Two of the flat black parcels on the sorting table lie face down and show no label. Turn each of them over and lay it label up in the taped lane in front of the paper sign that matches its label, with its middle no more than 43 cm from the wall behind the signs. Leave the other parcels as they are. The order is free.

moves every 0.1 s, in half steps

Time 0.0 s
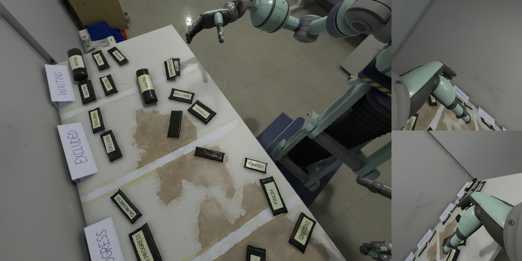C565 R509603387472517405405507529096t515488623i521606624m504606625r487607622e624625427 L577586250407517534537521591096t515512623i521394624m504394625r487393622e684647253

R503498501 L503498501
hold
Ri501500500r500489501
R501500504i502500500m501500500r500458494
Rm502500500r502436467
Rm502500500r503448447
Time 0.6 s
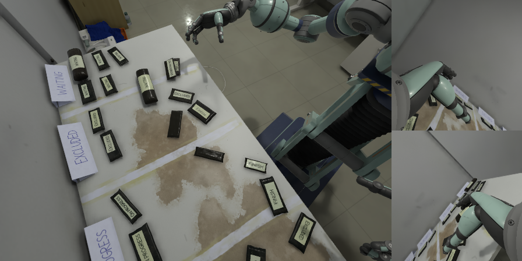C565 R509603387472517405405507529096t515488623i523605624m505606625r488564614e624625427 L577586250407517534537521591096t515512623i521394624m504394625r487393622e684647253

Ri501500500r502477457
Rr501496478
Rr500499493
Ri500498501r500500495
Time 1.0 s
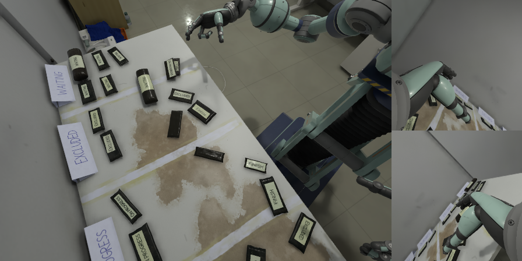C565 R509603387472517405405507529096t515488623i524605624m506606625r490539570e624625427 L577586250407517534537521591096t515512623i521394624m504394625r487393622e684647253

R499502496503496503500t500504501i500493501m500496500r500501496
R495504487506492506500t500507501i500490501m500493500
R489506476512486509500t500510501i500489500m500490500
R484508466517482511500t500510501i500490500m500489500
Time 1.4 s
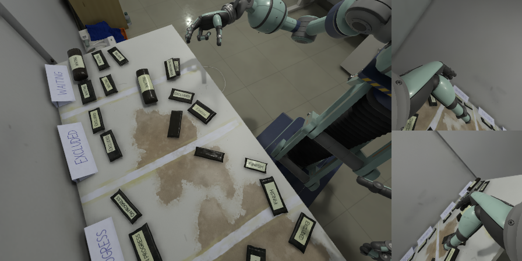C565 R507605384478520405403501523088t515495624i524595626m506600625r490540566e620625427 L577586250407517534537521591096t515512623i521394624m504394625r487393622e684647253

R482510460522478514500t500510500i500490500m500489500
R480512456522476515500t500511500i500490500m500489500
R480512454522476515500t500511500i500496500m500489500
R480510454522476515500t500505500i500496500m500495500
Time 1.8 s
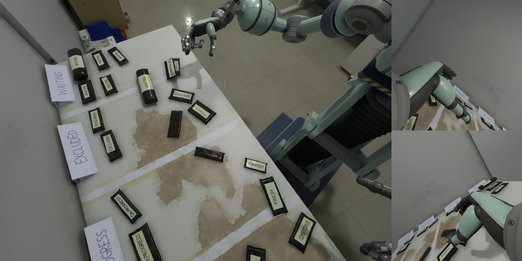C565 R503608374491534406401488505062t515508624i523583626m506586625r490540566e609625427 L577586250407517534537521591096t515512623i521394624m504394625r487393622e684647253

R480510456522476515500t500504500m500496500
R482510455522476515500m500499500
R481512454522476515500t500509499i500495499m500495499r500500498
R481512454522476515500t500499500i500499500m500499500r500499500
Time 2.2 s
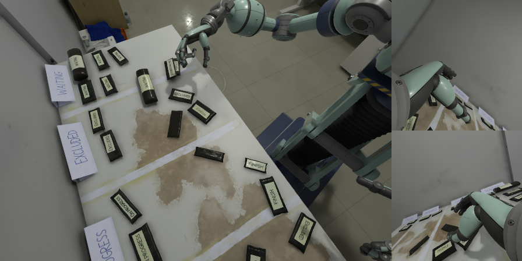C565 R499611364504549413404477483054t515513624i523581625m506582625r490540566e597622427 L577586250407517534537521591096t515512623i521394624m504394625r487393622e684647253

R481510454522476515500t500499500i500501500r500500501
R481510454522476515500r500500501
R481510454522476515500
R481510452523476517500
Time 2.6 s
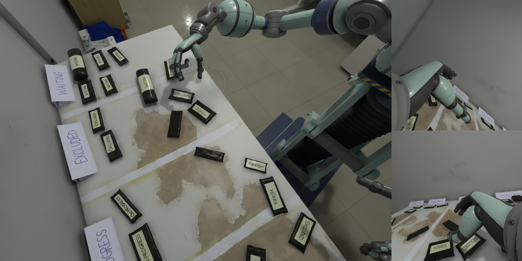C565 R495615353513564424413471461055t515512624i523581625m506581625r490540566e584618427 L577586250407517534537521591096t515512623i521394624m504394625r487393622e684647253

R481510454523476517500
R483510453522476515500
R483510451522476515500e424454484
R485510450521476516500
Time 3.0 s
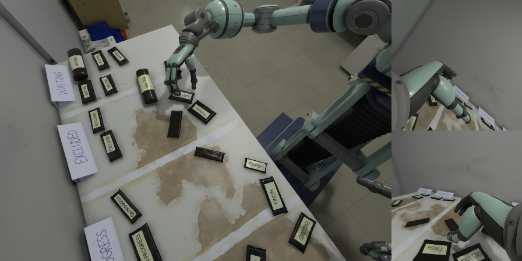C565 R491618342517578440426469440055t515512624i523581625m506581625r490540566e571610424 L577586250407517534537521591096t515512623i521394624m504394625r487393622e684647253

R485510452521476516500
R486510454522476515500
R487512456522476515500
R487512456522476515500
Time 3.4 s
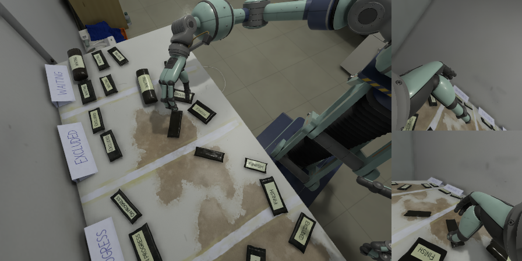C565 R487622332517589457443473422055t515512624i523581625m506581625r490540566e558602419 L577586250407517534537521591096t515512623i521394624m504394625r487393622e684647253

R487514456521476518500
R487514458521476518500
R490518459522476515500
R490518461522476515500
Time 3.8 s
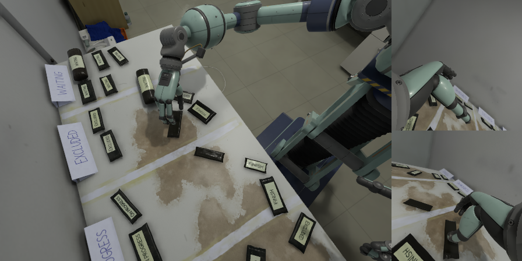C565 R483626323512596476462482409055t515512624i523581625m506581625r490540566e548599409 L577586250407517534537521591096t515512623i521394624m504394625r487393622e684647253

R491522463521476516500
R492524467521476516500
R496526472521478516500
R498526477520480514500
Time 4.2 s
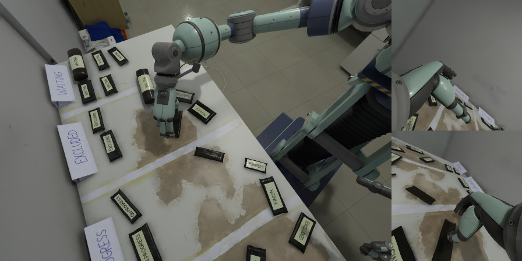C565 R481631316503600493481494402055t515512624i523581625m506581625r490540566e543600397 L577586250407517534537521591096t515512623i521394624m504394625r487393622e684647253

R498520484515484512500
R499514490510488509500
R501508496506494504500
R503502501503498501500
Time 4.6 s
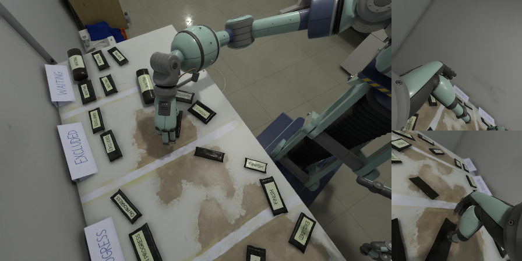C565 R480635313497600502491502400055t515512624i523581625m506581625r490540566e541600392 L577586250407517534537521591096t515512623i521394624m504394625r487393622e684647253

hold
R503498503
hold
hold
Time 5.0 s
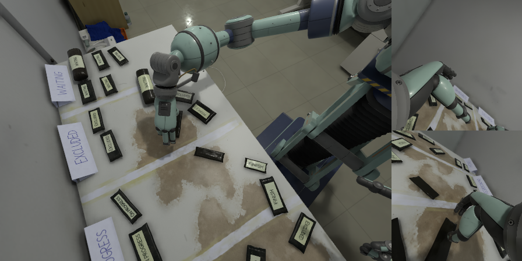C565 R480635313497600502491502400055t515512624i523581625m506581625r490540566e541600392 L577586250407517534537521591096t515512623i521394624m504394625r487393622e684647253

R503498503
R504498505
R504498505
hold
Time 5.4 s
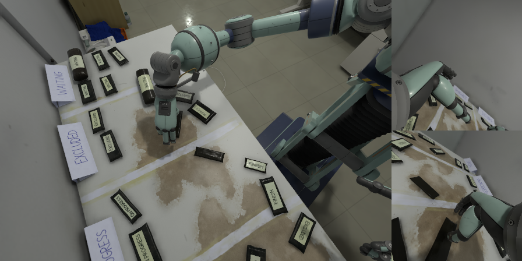C565 R480635314497600502491502400055t515512624i523581625m506581625r490540566e541600392 L577586250407517534537521591096t515512623i521394624m504394625r487393622e684647253

hold
hold
R504502505
R505506509
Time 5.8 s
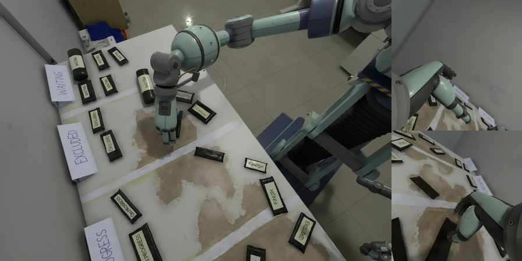C565 R480635314497600502491502400055t515512624i523581625m506581625r490540566e541600393 L577586250407517534537521591096t515512623i521394624m504394625r487393622e684647253

R504506511498502501500
R503506509
R503506509500502500500
R505508507
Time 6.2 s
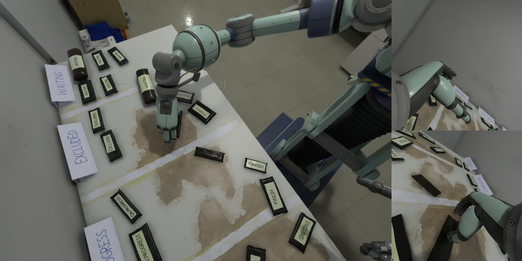C565 R481637316497600502490501401055t515512624i523581625m506581625r490540566e542601394 L577586250407517534537521591096t515512623i521394624m504394625r487393622e684647253

R504508505
R503510503
R503510501
R503510501
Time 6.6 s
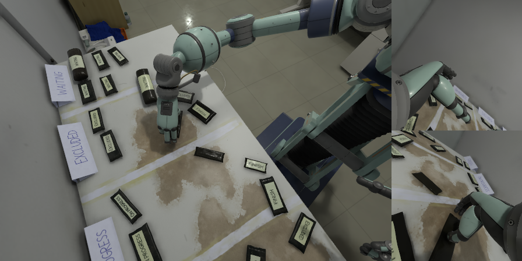C565 R481639316497600502490502401055t515512624i523581625m506581625r490540566e542602395 L577586250407517534537521591096t515512623i521394624m504394625r487393622e684647253

R503510501
R503512503
R503512503
R501514504t500501500
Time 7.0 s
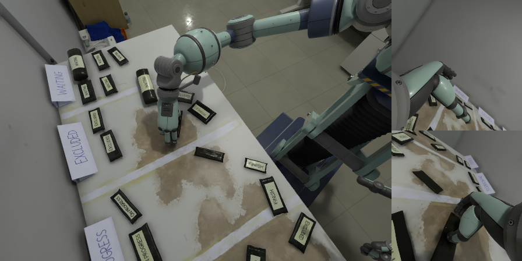C565 R481641316497600502490502401055t515511624i523581625m506581625r490540566e543602395 L577585250407517534537521591096t515512623i521394624m504394625r487393622e684647253

R503498501
hold
Rt500502500
L503498501
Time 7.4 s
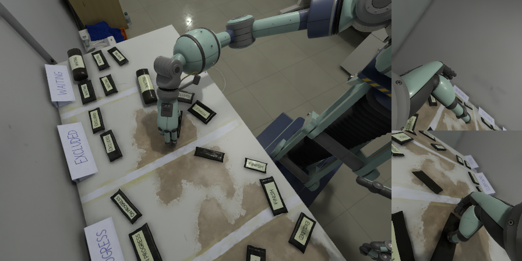C565 R481640316497600502490502401055t515511624i523581625m506581625r490540566e542602394 L577586250407517534537521591096t515512623i521394624m504394625r487393622e684647253

hold
hold
R501504504t500504500i500497500m500497500
R501506504t500505500i500495500m500495500
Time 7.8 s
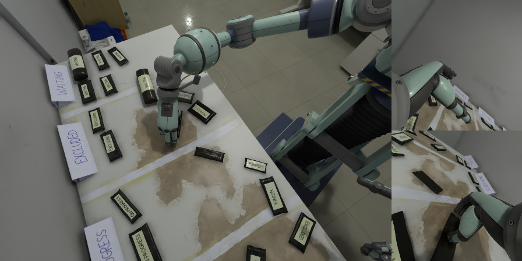C565 R481641316497600502490502401054t515512624i523581625m506581625r490540566e542602395 L577586250407517534537521591096t515512623i521394624m504394625r487393622e684647253

Rt500505500
R503506501t500505500i500495500m500495500
Ri500495500m500495500
Rt500505500i500495500m500495500
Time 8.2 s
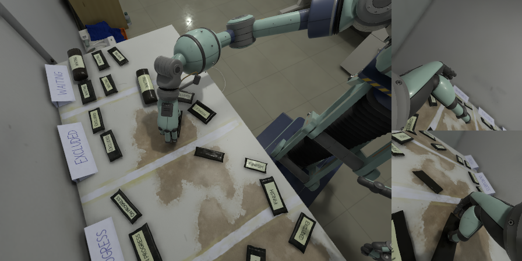C565 R481641316497600502489502401046t515513624i523575625m506575625r490540566e543602395 L577585250407517534537521591096t515512623i521394624m504394625r487393622e684647253

Ri500495500m500495500
Ri500495500m500495500
Rt500506500i500495500m500495500
Ri500495500m500494500
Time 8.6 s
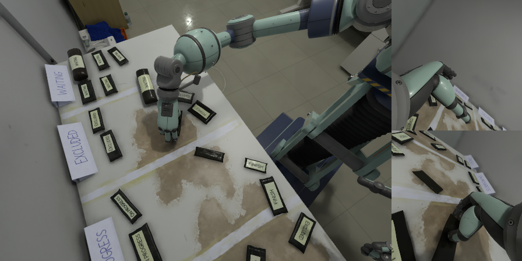C565 R481641316497600502489502401041t515514624i524569626m506570626r490540566e542602394 L577585250407517534537521591096t515512623i521394624m504394625r487393622e684647253

Rt500502500i500494500m500494500
Ri500494500m500494499
Ri500493500m500493499
Ri500493499m500493499
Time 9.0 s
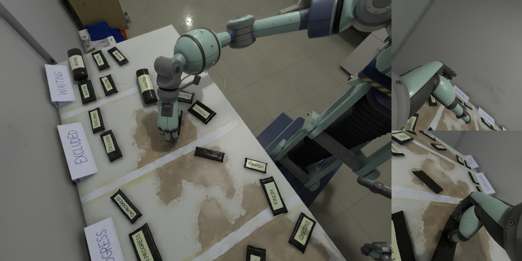C565 R481641316497600502489502401037t514512624i524564626m506564626r490540566e542602394 L577585250407517534537521591096t515512623i521394624m504394625r487393622e684647253

Ri500492499
Ri500493499m500494499
Ri500494500m500494500
Ri500494500
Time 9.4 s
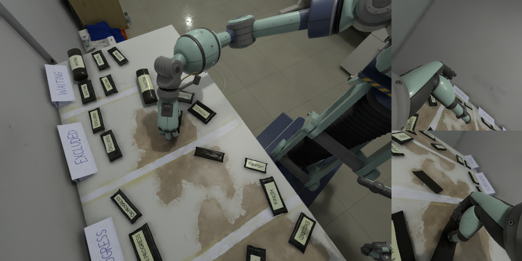C565 R481641316497600502489502401030t514512624i524557626m506558626r490540566e542602394 L577585250407517534537521591096t515512623i521394624m504394625r487393622e684647253

Ri500494500m500494500
Ri499493499m500493499
Ri499493498m500493499
Rm500493499
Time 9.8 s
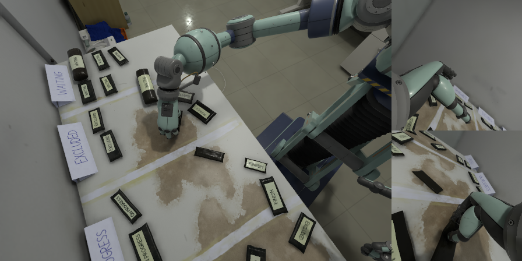C565 R481641316497600502489502401024t514512624i524550626m506552626r490540566e542602394 L577585250407517534537521591096t515512623i521394624m504394625r487393622e684647253

Rt501509499i499498499m500497498
Rt501518498i498495498m499495496r500500498
Rt502525496i497492497m499492495r500500497
Rt502526496i497491497m499491496r500500497
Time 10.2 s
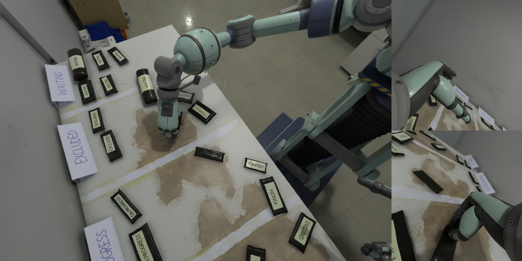C565 R481641316497600503489502401012t514520624i523546624m506548624r490540564e542602394 L577585250407517534537521591096t515512623i521394624m504394625r487393622e684647253

Rt502521496i498492497m499492497r500500497
Rt502517496i498493497m499492497r500500497
Rt502517496r500500497
Rt502519495m500493497r500500497
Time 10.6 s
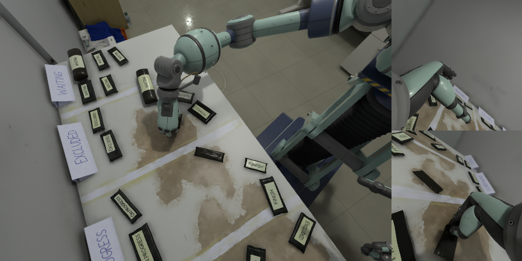C565 R481641316497600502490502401003t514526623i521544623m506544623r490540561e543602395 L577585250407517534537521591096t515512623i521394624m504394625r487393622e684647253

R503504501t502520495r500501497
Rr500501497
R503502501
Ri499493497r500501498
